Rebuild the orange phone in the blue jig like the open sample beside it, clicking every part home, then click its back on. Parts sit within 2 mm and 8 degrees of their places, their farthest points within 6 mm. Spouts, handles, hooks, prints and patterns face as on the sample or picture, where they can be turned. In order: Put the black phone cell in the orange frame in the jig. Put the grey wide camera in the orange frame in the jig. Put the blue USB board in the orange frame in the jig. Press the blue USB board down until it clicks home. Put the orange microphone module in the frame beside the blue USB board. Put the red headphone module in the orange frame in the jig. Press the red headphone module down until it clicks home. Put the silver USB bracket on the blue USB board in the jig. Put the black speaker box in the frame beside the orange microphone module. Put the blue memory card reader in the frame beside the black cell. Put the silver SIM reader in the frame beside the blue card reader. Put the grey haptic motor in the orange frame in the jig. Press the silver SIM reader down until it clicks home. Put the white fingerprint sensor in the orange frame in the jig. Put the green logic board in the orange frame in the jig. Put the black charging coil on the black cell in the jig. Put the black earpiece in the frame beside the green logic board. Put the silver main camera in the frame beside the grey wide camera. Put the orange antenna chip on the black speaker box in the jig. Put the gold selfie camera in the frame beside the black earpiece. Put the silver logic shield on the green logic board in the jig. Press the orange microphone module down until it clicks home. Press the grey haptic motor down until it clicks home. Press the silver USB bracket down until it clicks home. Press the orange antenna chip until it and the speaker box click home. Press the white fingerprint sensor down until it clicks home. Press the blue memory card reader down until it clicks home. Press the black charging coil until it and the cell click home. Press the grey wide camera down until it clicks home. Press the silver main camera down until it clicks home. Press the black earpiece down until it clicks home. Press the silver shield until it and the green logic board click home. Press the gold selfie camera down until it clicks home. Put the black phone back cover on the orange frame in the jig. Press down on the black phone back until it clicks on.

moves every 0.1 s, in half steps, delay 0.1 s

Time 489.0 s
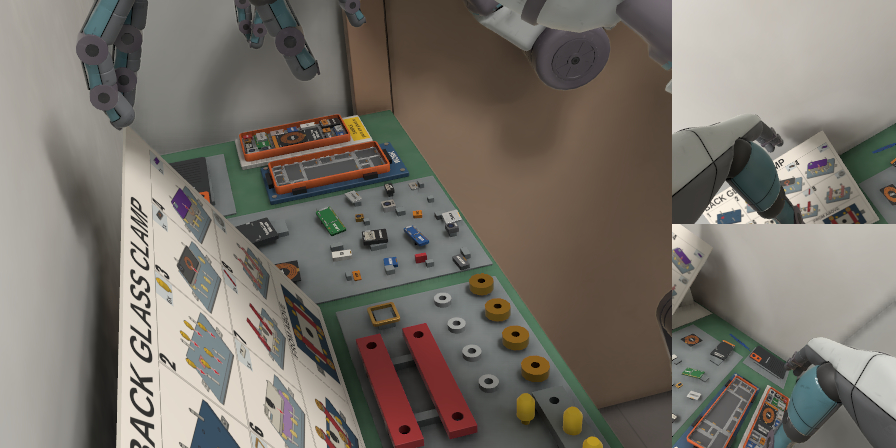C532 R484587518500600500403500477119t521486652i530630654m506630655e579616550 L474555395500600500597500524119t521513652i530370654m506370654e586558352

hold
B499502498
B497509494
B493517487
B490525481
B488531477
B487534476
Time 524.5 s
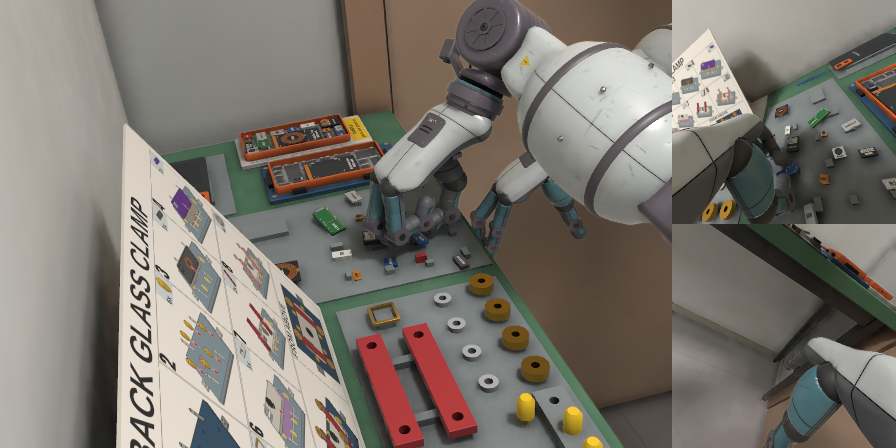C532 R561681514509600502401509496119t521486652i530630654m506630654e689617555 L514635451501600499586500551005t524460633i527424635m508446593e599606371

hold
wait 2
Lt500497500i500502500
Lt500494500i501505500
hold
Lt500496500i501505500
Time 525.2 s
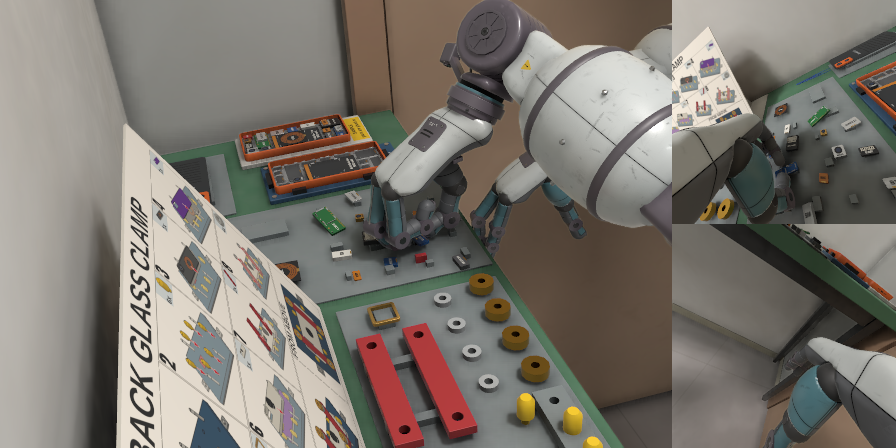C532 R561681514509600502401509496119t521486652i530630654m506630654e689617555 L514636451500600499586500551002t524458633i527425636m508446593e600607371

Lt500501499i500501499
Lt500499498i500503498m500500498
Lm500501496
Lt500498499
Lm500500496
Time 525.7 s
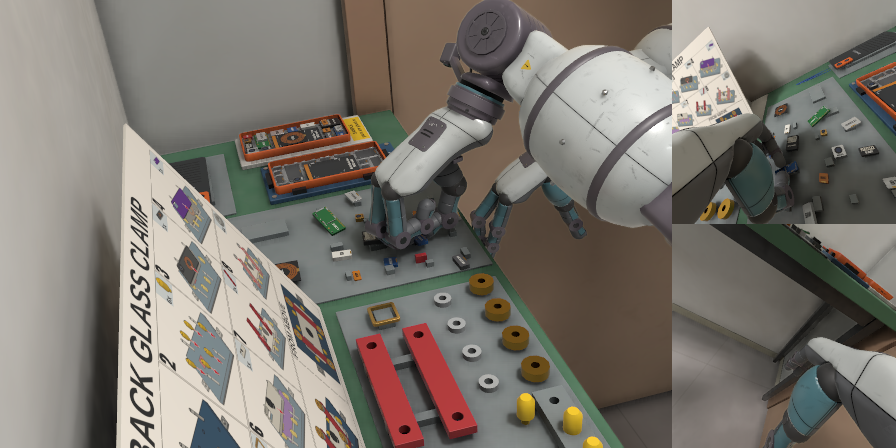C532 R561681514509600502401509496119t521486652i530630654m506630654e689617555 L514636451500600499586500551000t524457633i527428635m508446590e600607371

Lm500500496
hold
Lm500500497
L499482504
L499450508500502500500m500499498
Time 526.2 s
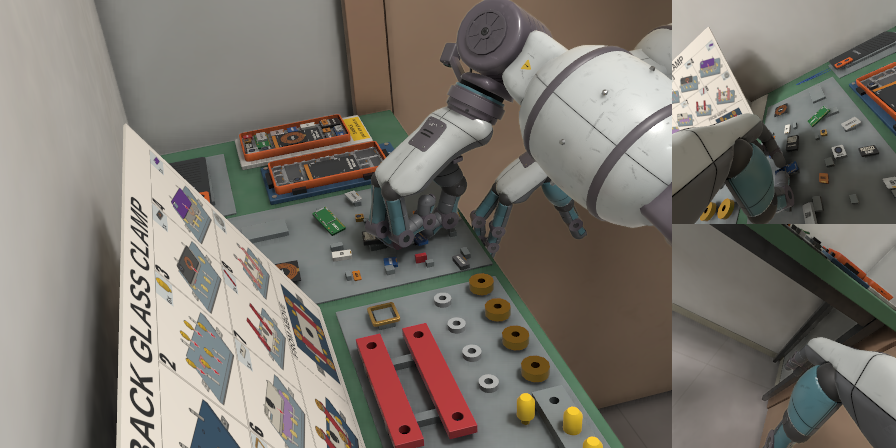C532 R561681514509600502401509496119t521486652i530630654m506630654e689617555 L514636451500600499586500551000t524457633i527428635m508447585e600607371

L491428533498506498500e449490529
L484428570495512493500m500499499e424490562
L475446605493514491500e410492594
L471470627491516491500e415494611
L471490629493516491500e427492611
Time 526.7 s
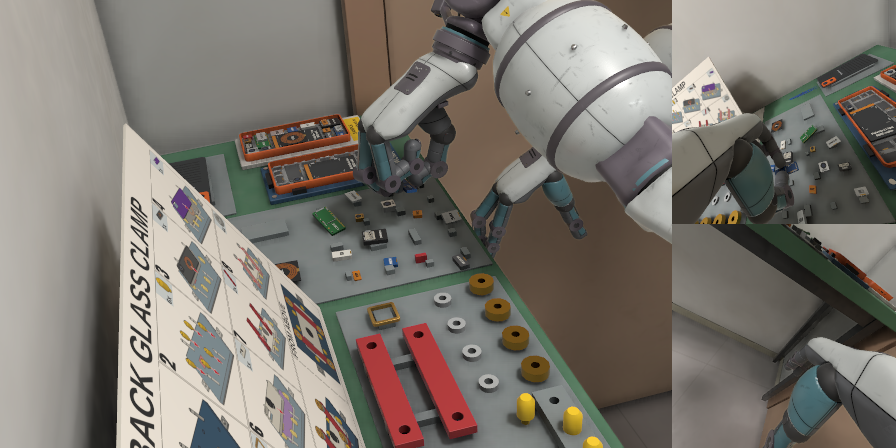C532 R561681513509600502401509496119t521486652i530630654m506630654e689617555 L512622463503600497589498545000t524457633i527429635m508445583e587605382

L474498622495516493500e440492604
L477502604497512493500e453490590
L481508588497510495500
L484508570499508496500t500497499
L488512553498508498500
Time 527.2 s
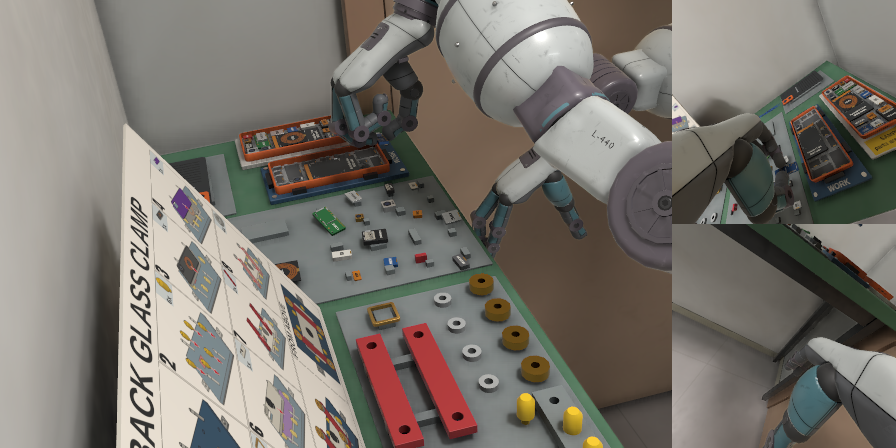C532 R561681514509600502401509496119t521486652i530630654m506630654e689617555 L505621491510599491594494534000t524457633i527429635m508445583e572603407

L493512533
L495508518500502500500
L499504506
hold
L500502500
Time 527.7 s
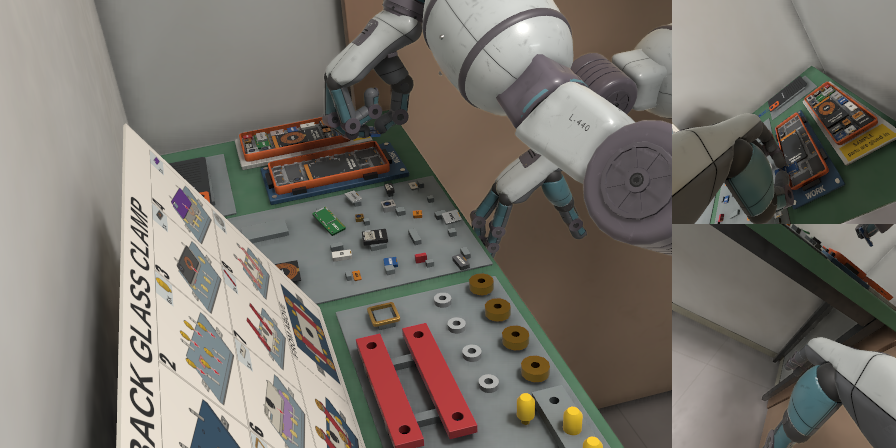C532 R561681514509600502401509496119t521486652i530630654m506630654e689617555 L504623499511599490595493531000t524456633i527429635m508445583e570602414

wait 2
L502518498
L502536498502500502500
L504546499e516512488
L502540500e512508490
L500530500
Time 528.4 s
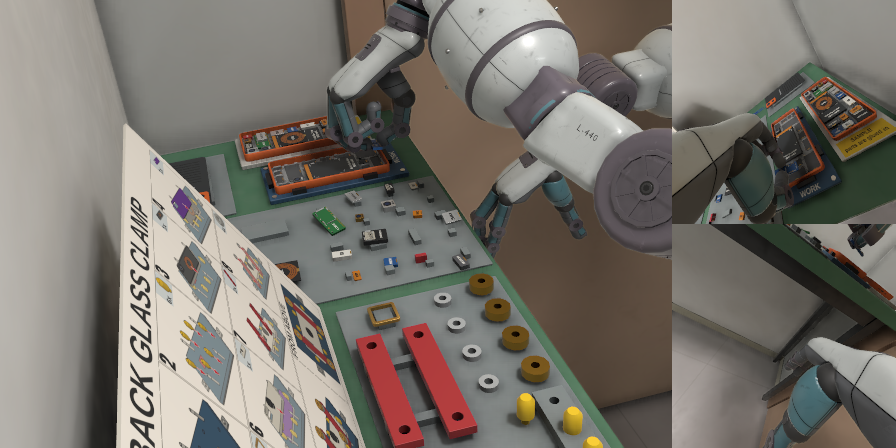C532 R561681514509600502401510496119t521486652i530630654m506630654e689617555 L504629499510599490595493531000t524456633i527429635m508445583e573604413

L500522500
hold
hold
L500502500
hold
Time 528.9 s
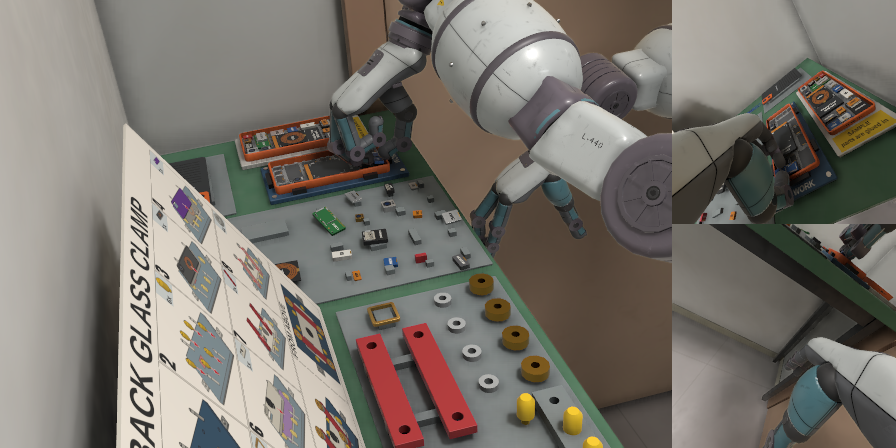C532 R561681514509600502401509496119t521486652i530630654m506630654e689617555 L504633499510599490595494531000t524456633i527429635m508445583e574605412

hold
Lt500499500i500501500
Lt500500501i500501500
L500492500t500501500i500499500
L500472500
L500458502t500502500i500498500
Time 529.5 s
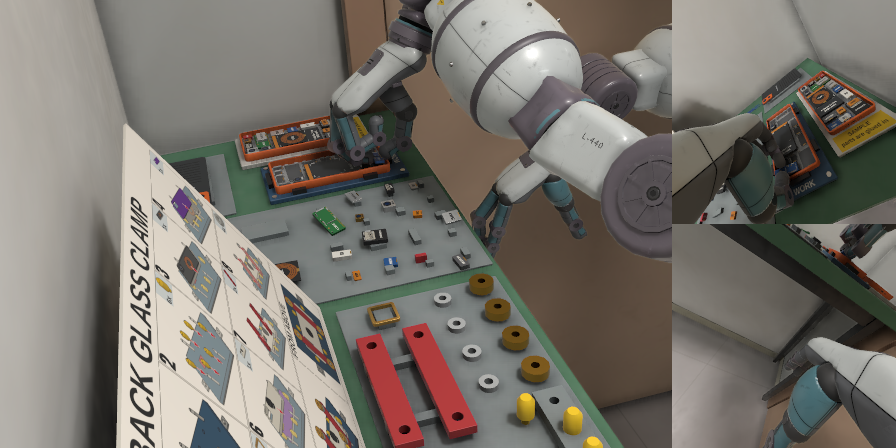C532 R561681514509600502401510496119t521486652i530630654m506630654e689617555 L504633499510599490595494531000t524457633i527428635m508445583e574605412

L500458502t500501500m500500502
L500470502m500500505
L500480500i499499500m500500507
L500488500m500500506
Li500499500m500501504
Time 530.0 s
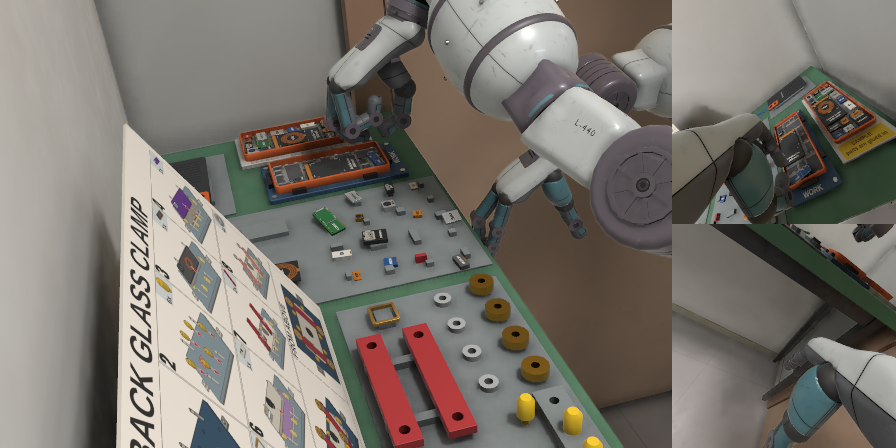C532 R561681514509600502401509496119t521486652i530630654m506630654e689617555 L504625499510599490595494531001t524458633i527426635m509446589e572603413

Lm500500502
Lm500500502
hold
Lt501500500i500499501
Lt515494503i498487507m500500506
Lt542476499i496459513m498486539
Lt556455486i504419498m496433562
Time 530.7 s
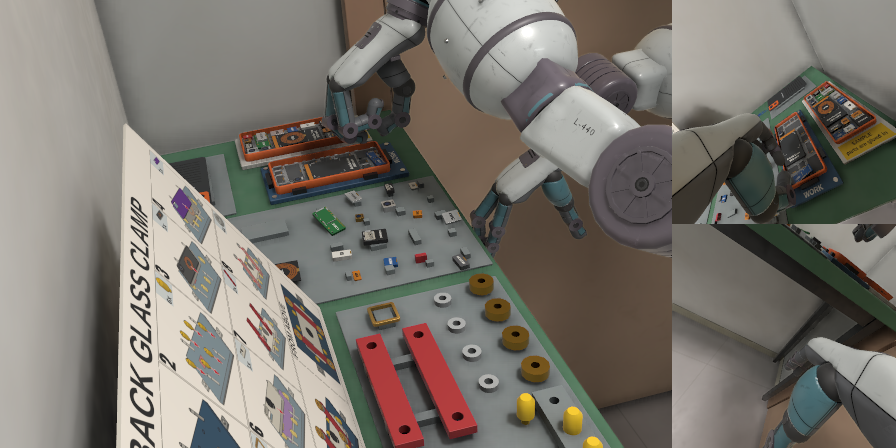C532 R561681514509600502401509496119t521486652i530630654m506630654e689617555 L504624499510599490595494531003t532456635i526418640m509446596e571603413

Lt546439469i507415479m498380536
Lt514436458i510444477m500379494
Lt494454466i510476482
Lt482473480i506495495m501483488
Lt490493497i504504503m500509508
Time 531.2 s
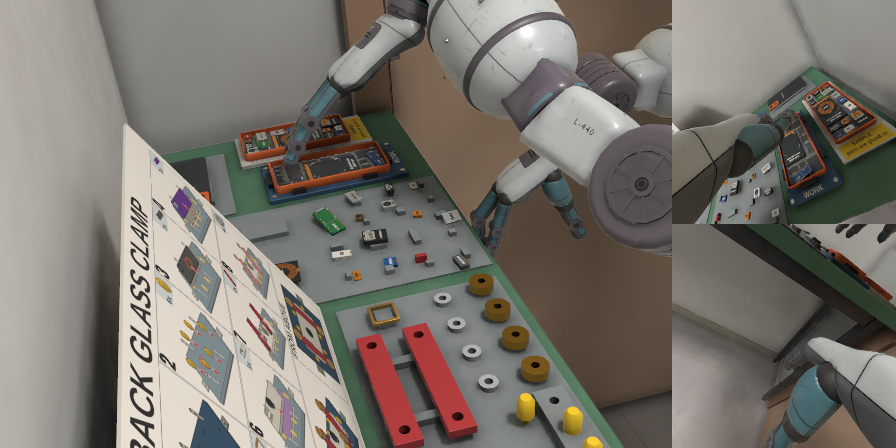C532 R561681514509600502401509496119t521486652i530630654m506630654e689617555 L504624499510599490595494531036t580377593i535327624m506314630e571603413

Lt494508511i503514512m500563527
Lt491520520i503529522m501617498
Lt479527522i503525518m501617448
Lt477521515i501524514m501573429
Lt482514509
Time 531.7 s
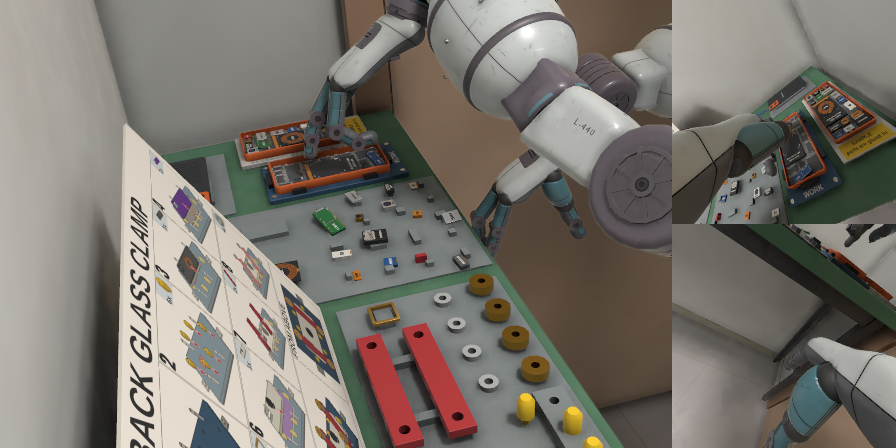C532 R561681514509600502401509496119t521486652i530630654m506630654e689617555 L504624499510599490595494531000t558394613i540354645m507444616e571603413

Lt490504501
Lt497503501m500500492
L504500499m500499494
L530500502504504503500t500502500e513508482
L558500504509508507500e531518470
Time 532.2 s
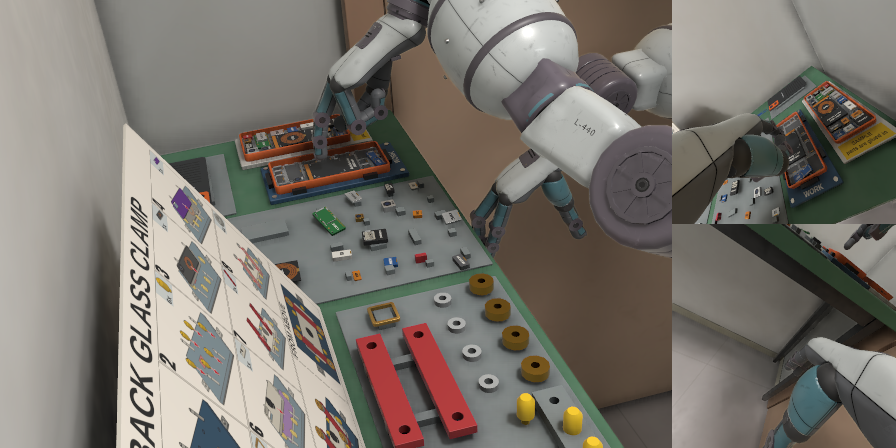C532 R561681514509600502401509496119t521486652i530630654m506630654e689617555 L505624499510599490595494531000t545403617i540364649m508450581e571603413

L578500505511510510500t499501500e542526464
L578500505511508510500e545526466
L566504506509508507500e539520471
L548508505507506505500
L528514502504504503500
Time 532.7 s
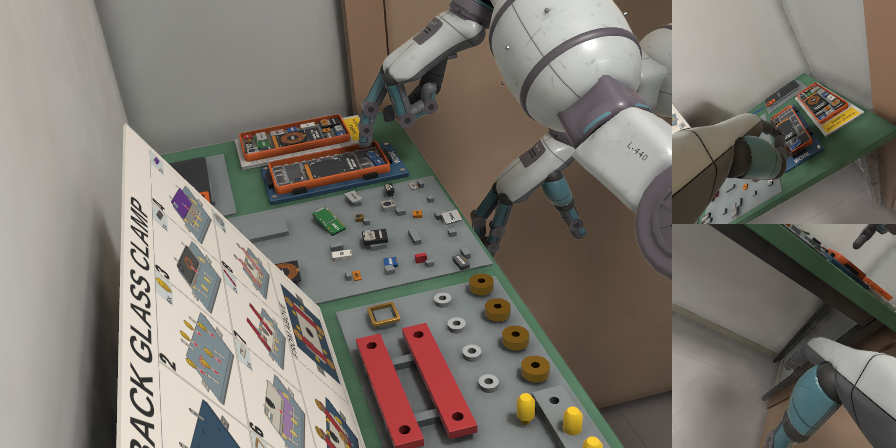C532 R561681514509600502401509496119t521486652i530630654m506630654e689617555 L521624501501600498597499523000t544404617i540364649m508450580e580608405

L512514502502502502500
hold
hold
hold
L499508506500486500500
L498516514500474500500
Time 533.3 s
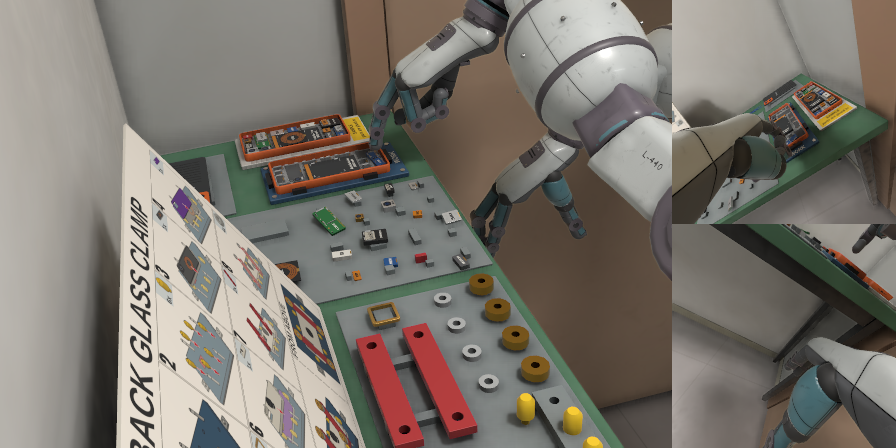C532 R561681514509600502401509496119t521486652i530630654m506630654e689617555 L524626501500600500598500522000t544404617i540364649m508450580e584610403

L497520518500470498500
L496514516500474500500
L499512510500484500500
L502512502
hold
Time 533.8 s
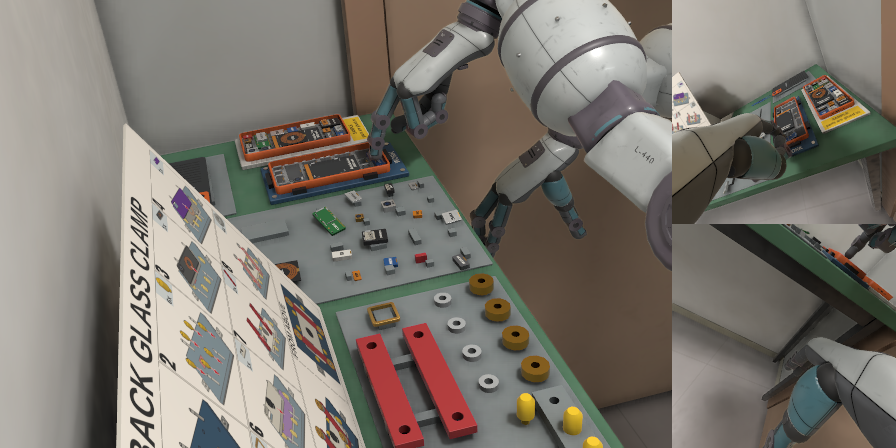C532 R561681514509600502401509496119t521486652i530630654m506630654e689617555 L523630504500600500591500541000t544404617i540364649m508450580e586613413

L500504498
L499502492500508500500e493494479
L500502486500518500500
L501502478500524500500
L501502476500524500500i500500501
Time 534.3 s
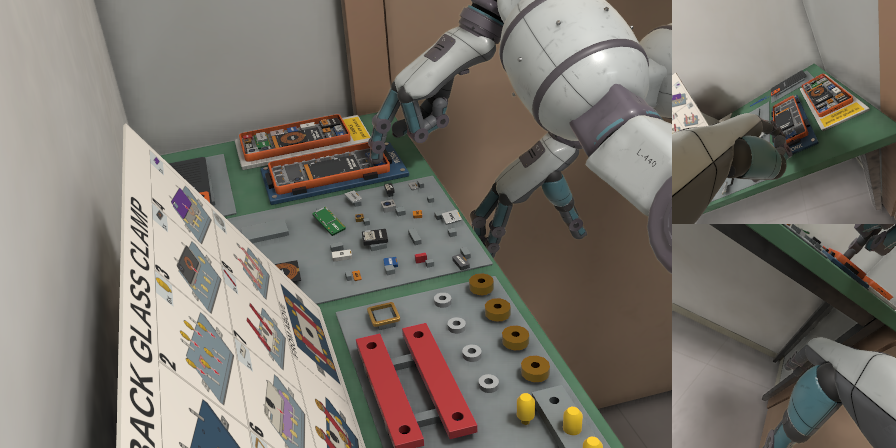C532 R561681514509600502401509496119t521486652i530630654m506630654e689617555 L523631503500600500593500537000t544404617i540364649m508450580e586612409

L501500478500520498500
L501500482500514498500
L502502486
L501502492i499500500
Li499499500
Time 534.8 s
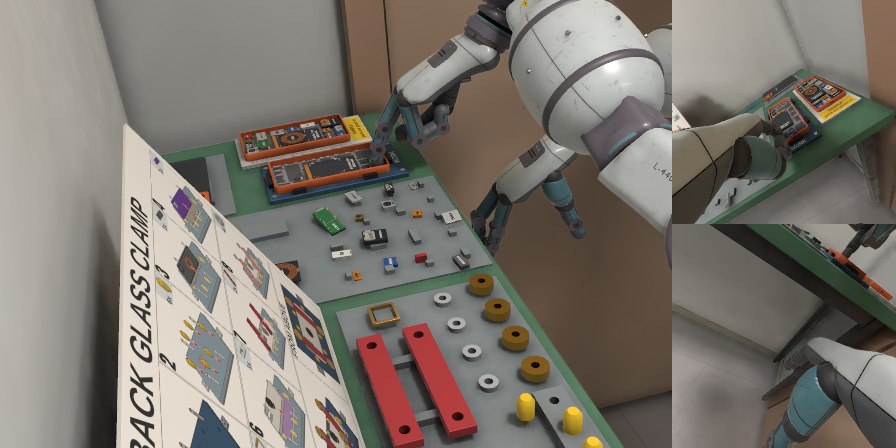C532 R561681514509600502401509496119t521486652i530630654m506630654e689617555 L524631498500600500598500522000t544404617i541363650m508450580e586610400

L498500498
L498496498
L498488498i499499499
L500480500
L502474502i500501500
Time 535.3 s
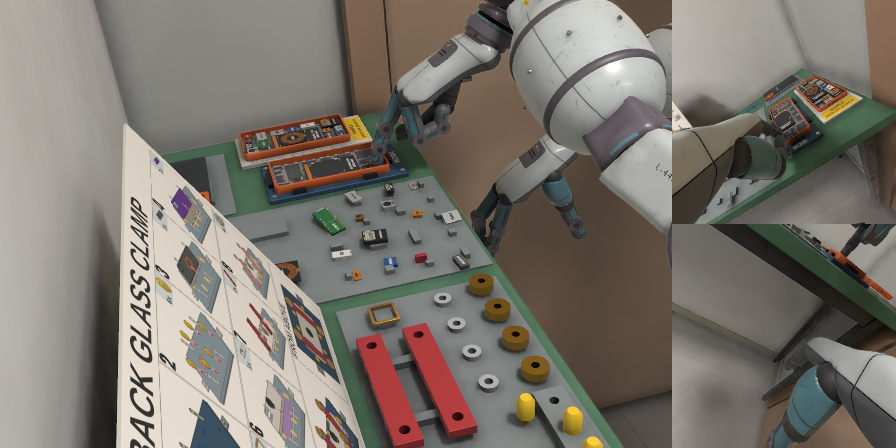C532 R561681514509600502401509496119t521486652i530630654m506630654e689617555 L524630497500600500597500522000t544404617i540362650m508450580e586610399

L504478503i500502500
L506486501e490494499
L504494501500502500500i500501500e492496497
hold
L500500500
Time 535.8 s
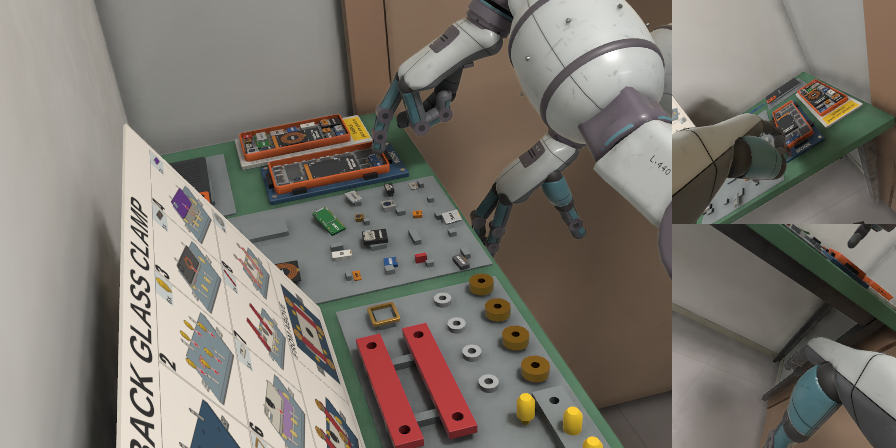C532 R561681514509600502401509496119t521486652i530630654m506630654e689617555 L525626498500600500597500522000t544404617i540364649m508450580e584609400

hold
hold
L493508521500494500500
L488514539500488500500
L488520541500488500500
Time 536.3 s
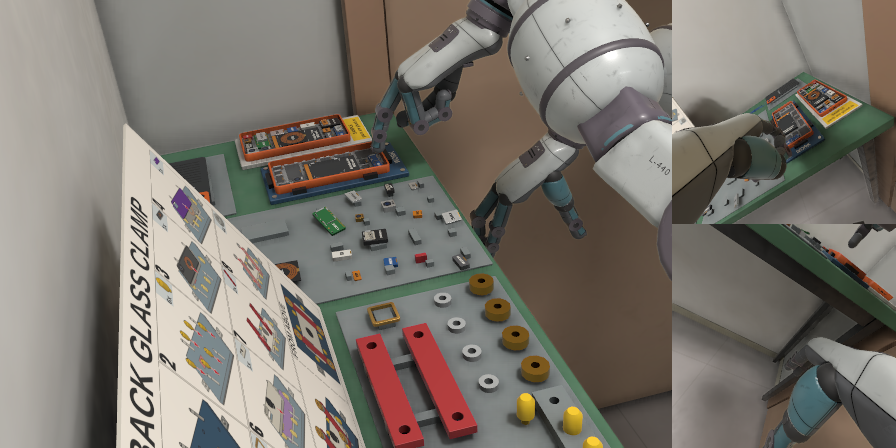C532 R561681513509600502401509496119t521486652i530630654m506630654e689617555 L524626498500600500597500523000t544404617i540364649m508450580e584610401

L492520525500492502500
L497518510500496502500
L502512500
L502506498500500500500
L502504498500502500500
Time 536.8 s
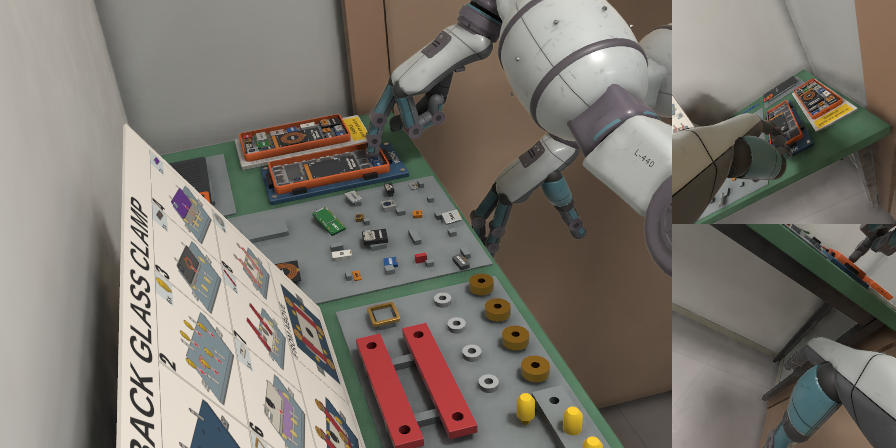C532 R561681514509600502401509496119t521486652i530630654m506630654e689617555 L523630504500600500596500529000t544404617i540364649m508450580e584611409

L502502498500506500500
L503500496500508500500
L503500494500508500500
L503500494500508500500e494492483
hold
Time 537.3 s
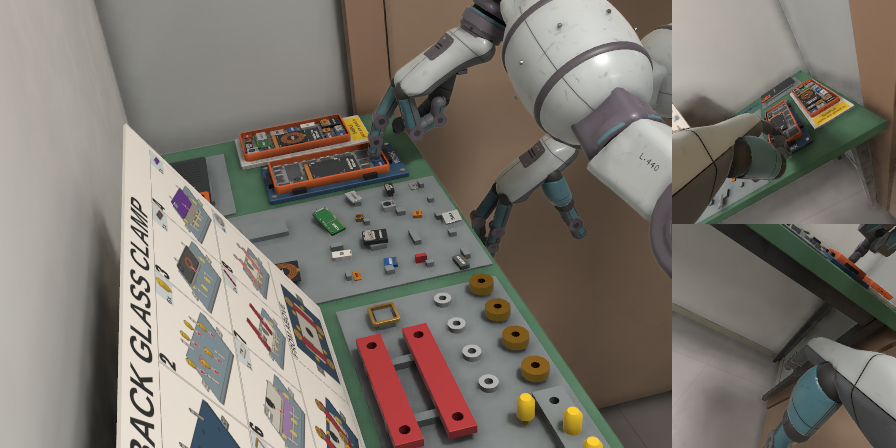C532 R561681514509600502401509496119t521486652i530630654m506630654e689617555 L523631504500600500597501525000t544404617i540364649m508450580e585611406

L500498500
L500496502
L498488500
L496478497
L497470492
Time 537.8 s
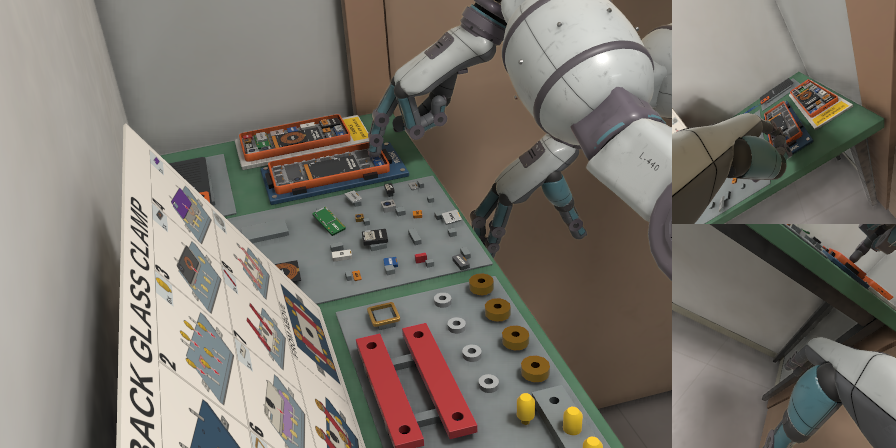C532 R561681514509600502401509496119t521486652i530630654m506630654e689617555 L523630503500600500597501523000t544404617i540364649m508450580e584610405

L502470484
L507476481
L506488485
hold
hold
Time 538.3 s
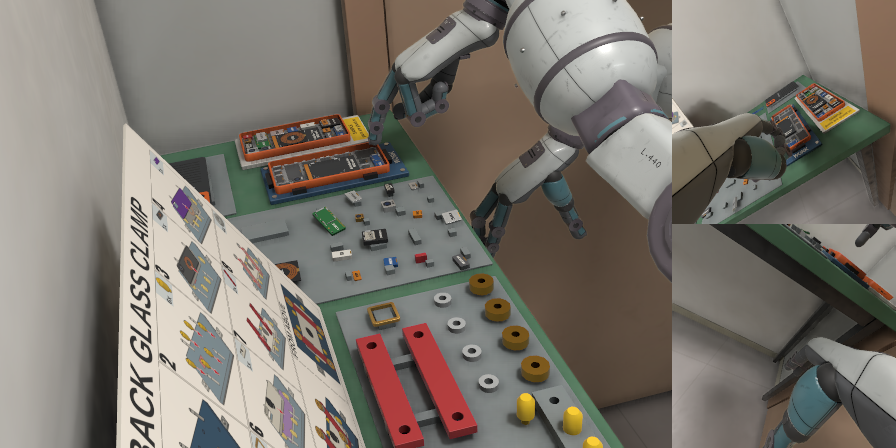C532 R561681514509600502401509496119t521486652i530630654m506630654e689617555 L524624500499600500597501523000t544404617i540364649m508450580e583609403

hold
L499516504
L499530504500502498500
L499534504
L497524504e503500494
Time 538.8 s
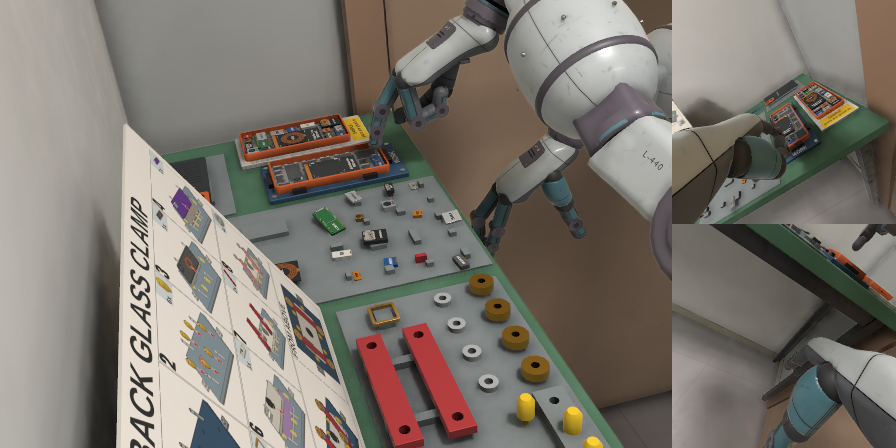C532 R561681514509600502401509496119t521486652i530630654m506630654e689617555 L524627501500600499597500522000t544404617i540364649m508450580e584610403

L500518502
L502518500
L510528499
L516540500
L522554499
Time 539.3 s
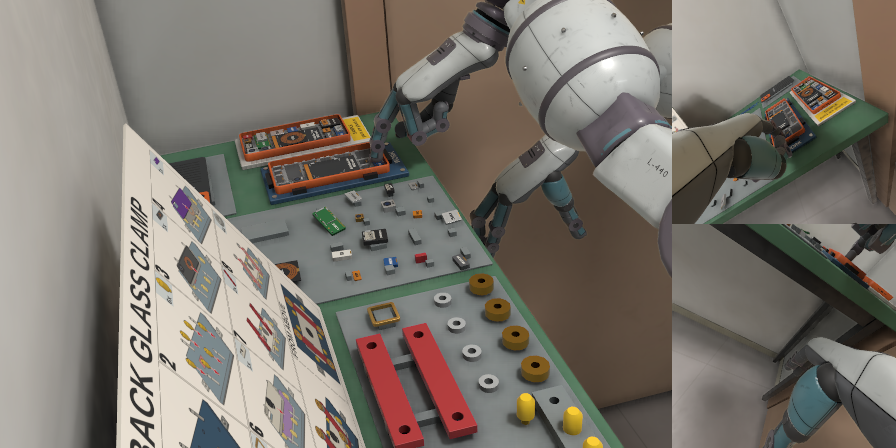C532 R561681514509600502401509496119t521486652i530630654m506630654e689617555 L524631501500600500598500522000t544404617i540362649m508450580e586610402

L520564499i500504502
L512558498i500507504
L501542494i498513507e502504500
L487512494i497518509e482496510
L473484494i496521511e469488518
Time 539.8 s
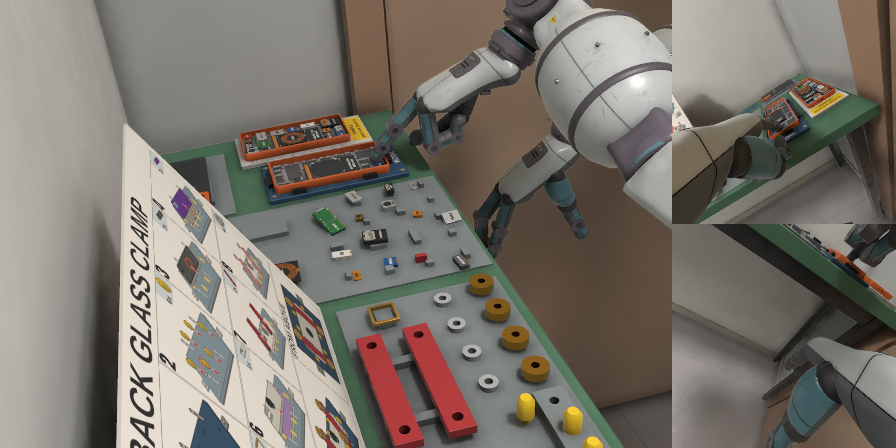C532 R562681514509600502401509496119t521486652i530630654m506630654e689617555 L528636502490600501597509521000t544404617i543345640m508450580e590613399

L470468496i496521510
L478464497i496518508
L490468499i497517506
L498472502
L500484502i500498499
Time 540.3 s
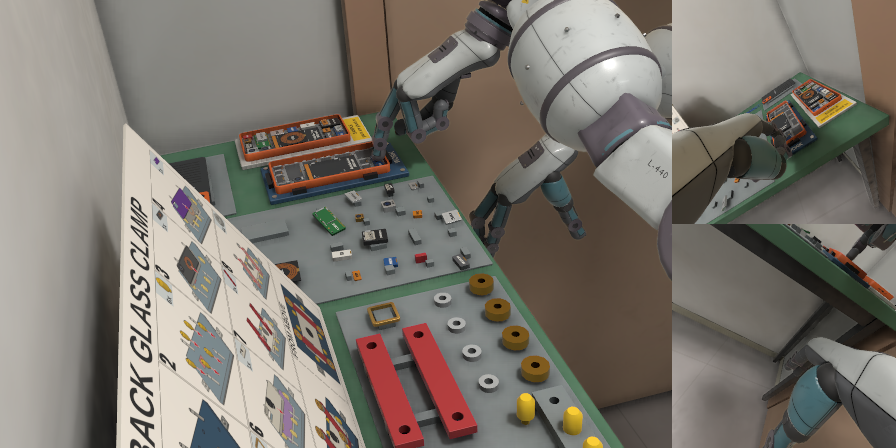C532 R561681514509600502401509496119t521486652i530630654m506630654e689617555 L523629501499600500598501522000t544404617i539373653m508450580e584610403

Li501491497
Li501490496
Li501493498
hold
Lt500502503i499498500
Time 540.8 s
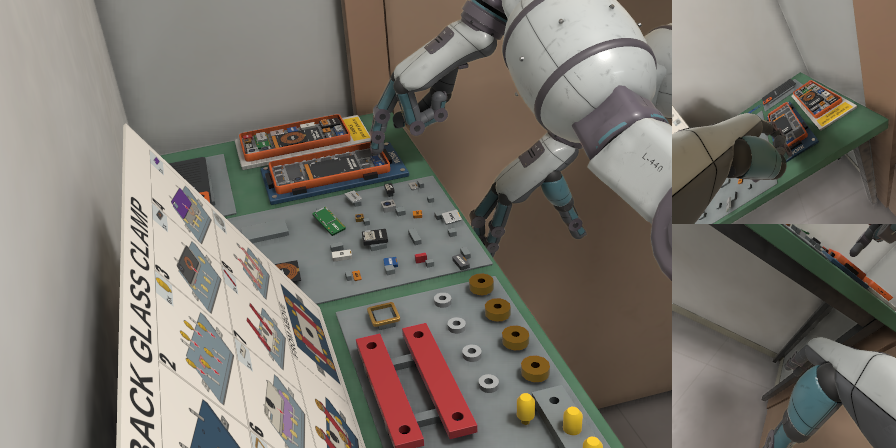C532 R561681514509600502401509496119t521486652i530630654m506630654e689617555 L523627501500600500598500522000t544404617i540366650m508450580e584610403

Lt498519518i494502501m500499502
Lt492557537i490504502m500498506
Lt484588535i487506503m501498509
Lt484580520
Lt485555501i492504501m501498506
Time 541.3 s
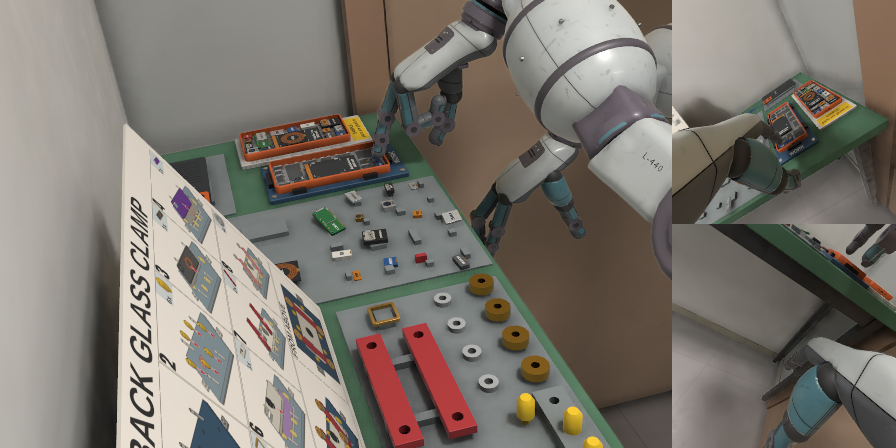C532 R561681514509600502401509496119t521486652i530630654m506630654e689617555 L523627501500600500598500522054t531483658i527368653m509448588e584610403

Lt490531494i495502500m500497505
hold
hold
hold
hold
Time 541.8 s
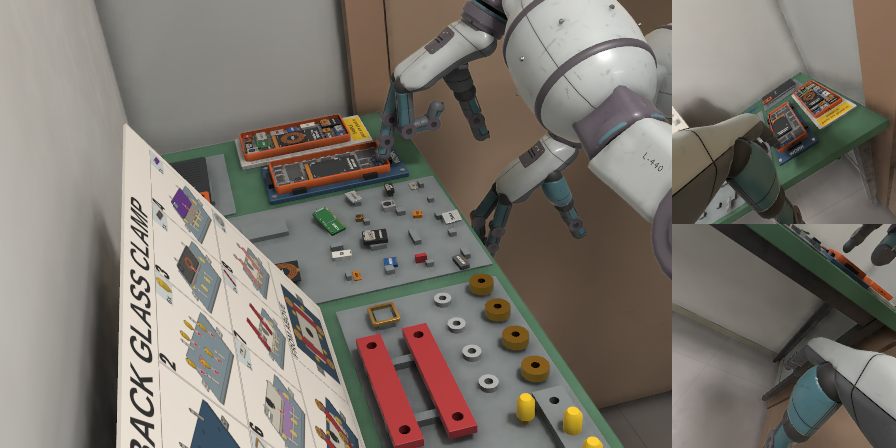C532 R561681514509600502401509496119t521486652i530630654m506630654e689617555 L523627501500600500598500522085t521513652i522370653m509445593e584610403

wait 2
L500496498500506500500t501499500i500508502
L501490496500514500500t501496501i500512502
L499488492500520500500t500493501i499514501
L497488490500524500500t500491501i500512500
L494490485500528500500t500489500i500510500e487480450
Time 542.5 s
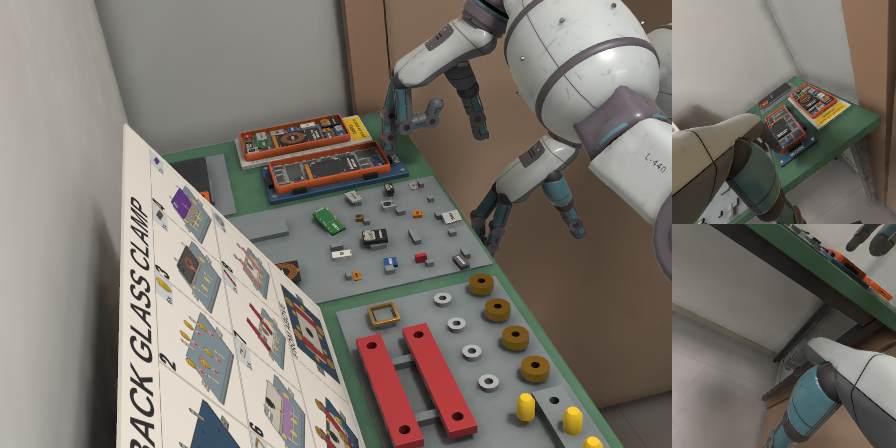C532 R561681514509600502401509496119t521486652i530630654m506630654e689617555 L523625500500600499600500510070t522506653i521386654m509445593e583608398

L491492478500532500500t500489500i500510500e489474440
L492494475500534500500t500489500i500511494e492472432
L492496473502538498500t499489500i501511488
L492498473502538498500t500490497i503510483
L490498472502540498500t501489490i503509486
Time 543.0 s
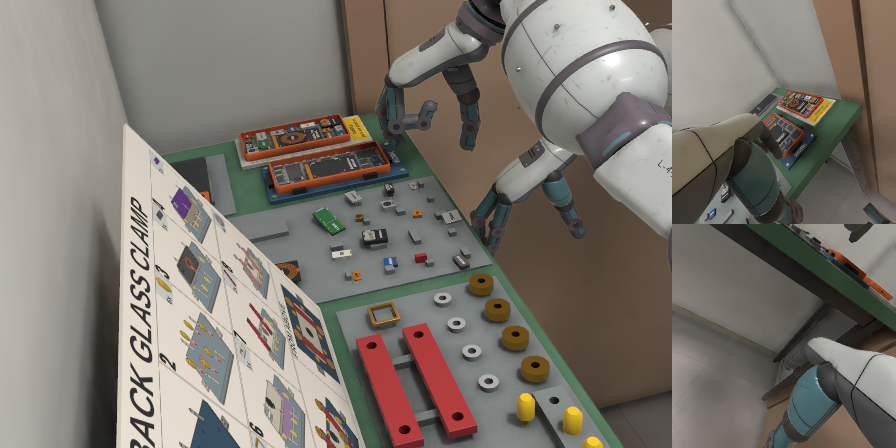C532 R561681514509600502401509496119t521486652i530630654m506630654e689617555 L521624495500600499599500483047t521491653i522403646m509445593e581602386

L492498473502538500500t502489484i502509492
L490500470502538500500t502490483i501510498
L490500470500538500500t501492489i501510500
L490500470500540498500t500491495i501511500
L492502473500540498500t500490499i501505500e492454442
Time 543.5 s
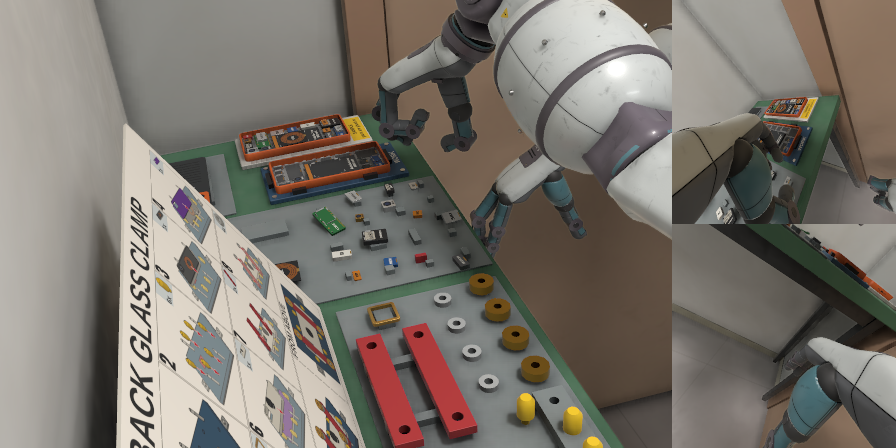C532 R561681514509600502401509496119t521486652i530630654m506630654e689617555 L519624488499600499587500451023t524475634i526418636m509445593e580594370

L490502472502540498500i501505500e492452444
L490500472502538498500t501494499i501503500
L490500470502538498500t500494499i500503500
L490500470500538498500t500494500i500501500
L488502470500540498500t500501499i500503499m500500499
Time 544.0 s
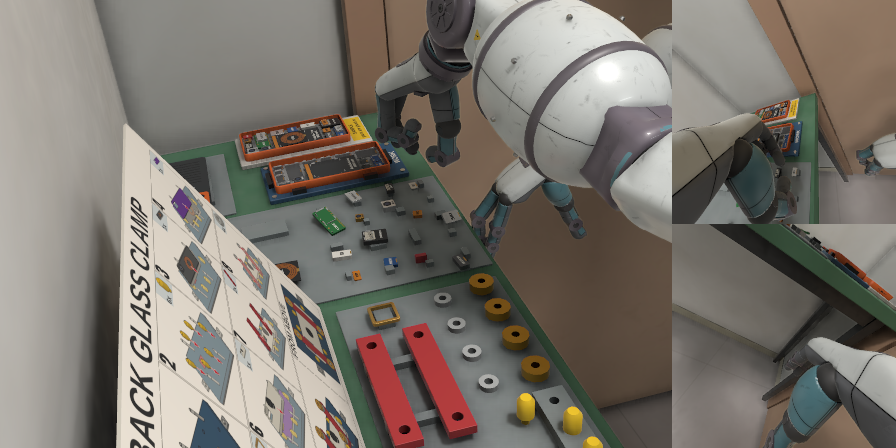C532 R561681514509600502401509496119t521486652i530630654m506630654e689617555 L517624481500600499566500425008t524464633i527424635m509445593e578583357

L490502472500540498500t500502500i500501500m500501500
L490502472502538500500t500499500
L490502474502538500500
L490502472500538498500t500496500
L492504475500536498500t500499499i500501499m500499500
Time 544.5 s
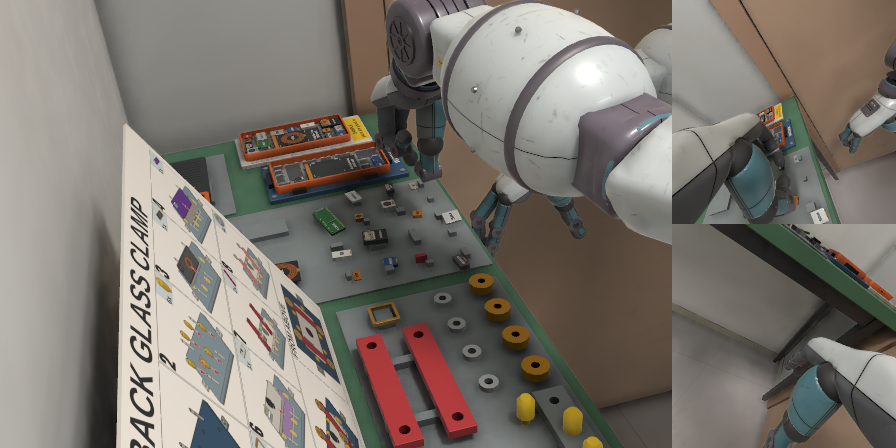C532 R561681514509600502401509496119t521486652i530630654m506630654e689617555 L515624474499600499537500407005t524462633i527426635m509446593e576574350

L491504477500532498500t500497498i500503498m500499497
L493508481500528500500t500498500i500499500m500499500
L494504485500524500500
L496508487500518498500
L496506489500514498500
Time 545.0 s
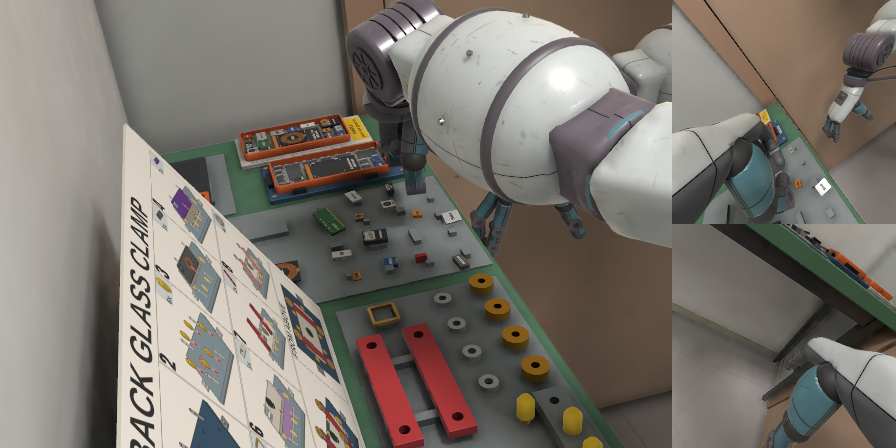C532 R561681514509600502401509496119t521486652i530630654m506630654e689617555 L513625469499600500512500401003t524459633i527425635m509445593e574569348

L497506492
L499504494498504500500
hold
L498502498
hold
hold
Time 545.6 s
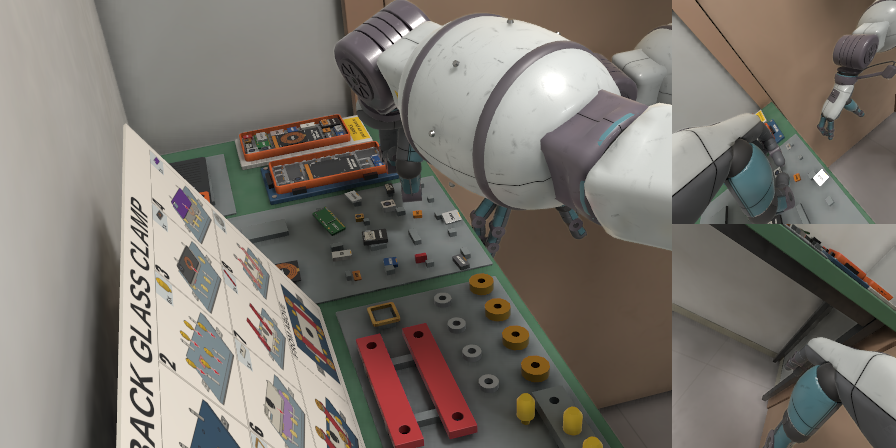C532 R561681514509600502401509496119t521486652i530630654m506630654e689617555 L512627467500600499507499400003t524459633i527425635m509445593e573569348

hold
L506516503502500500500
L509532505e506508501
L509542505
L506536503
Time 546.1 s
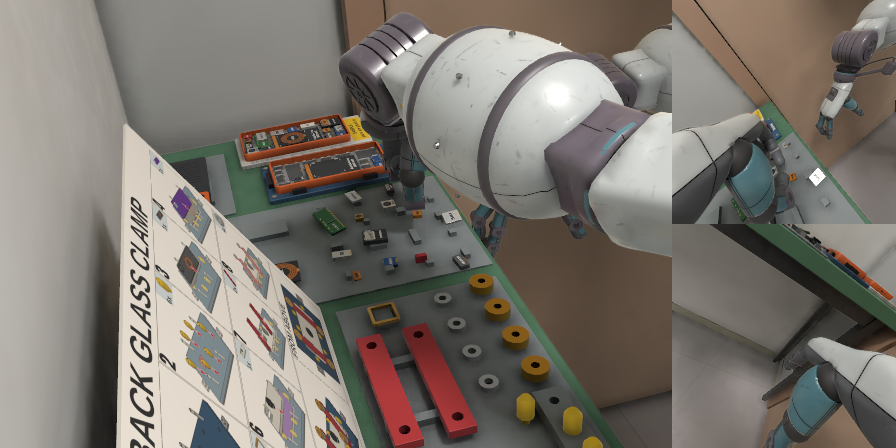C532 R561681514509600502401510496119t521486652i530630654m506630654e689617555 L513631468500600500507500400003t524459633i527425635m509445593e574570349

L504530503
L502520500
hold
hold
L500502500
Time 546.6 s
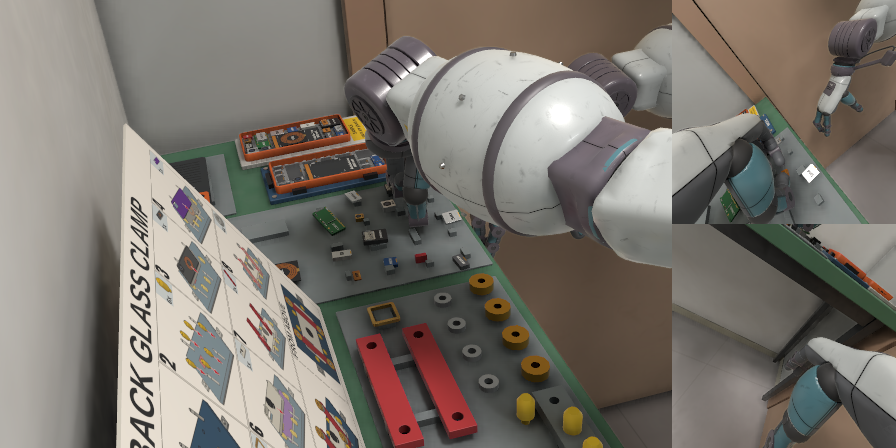C532 R561681514509600502401509496119t521486652i530630654m506630654e689617555 L514636468500600500507500400003t524459633i527425635m509445593e575572349

hold
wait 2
L500502500
L500504500
L500506500
hold
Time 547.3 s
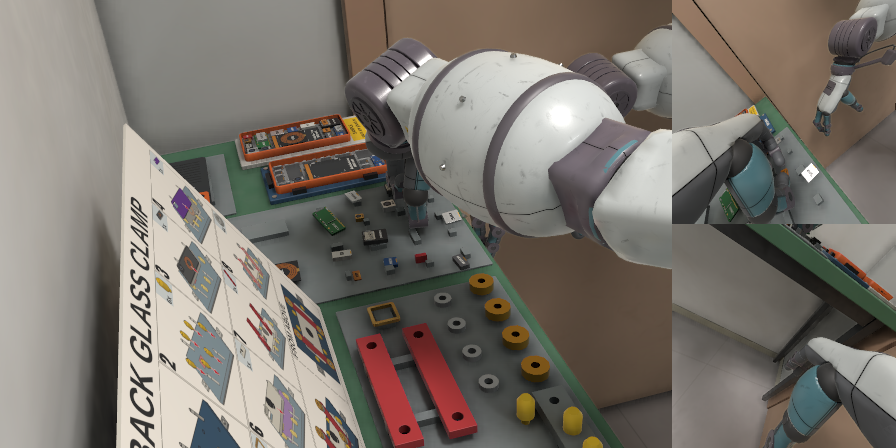C532 R561681514509600502401509496119t521486652i530630654m506630654e689617555 L514636468500600500507500400003t524459633i527425635m509445593e575572349

L500504500
L500506500
L500506500
L500500500
hold
